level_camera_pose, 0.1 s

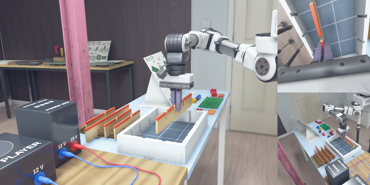R 124 263 859, -1 100 0, -87 0 50, 5. Base. Camera 385, -1 23 97, 100 4 0
R531566465499600500413500550005 B500500500

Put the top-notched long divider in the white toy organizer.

R533568464501600500410500544000
